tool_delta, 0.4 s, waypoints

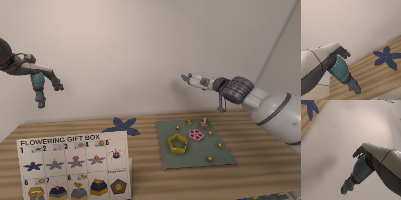R 253 296 654, 16 31 94, -94 -24 24, 85, tips 21 -14 152, 22 129 153, 8 55 93. L -435 283 473, 0 100 0, 11 0 -99, 119, tips 22 14 152, 30 -130 154, 6 -130 154. Base. Head -6 33. Camera 1480, 0 55 84, 100 0 0

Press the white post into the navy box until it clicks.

R592462497530558521499t500500500i500500500m500500500 L500500500 B500500500
